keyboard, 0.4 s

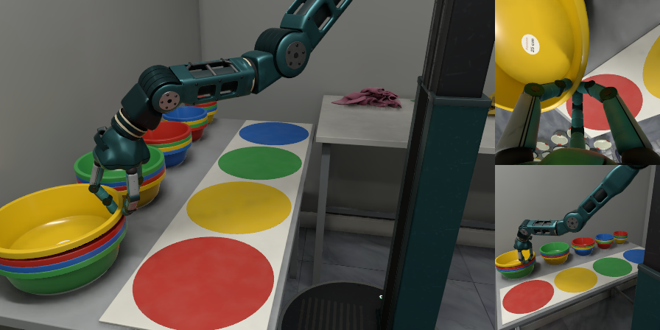R -240 379 663, -9 100 -1, 99 9 14, 6, tips 0 -19 152, 6 3 152, -7 4 151. Base. Camera 495, 0 40 91, 100 1 0

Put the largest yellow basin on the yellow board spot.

> r40 k1 j9 z24 thumb 0 17 -13 index -18 -11 -22 middle 19 -11 -20
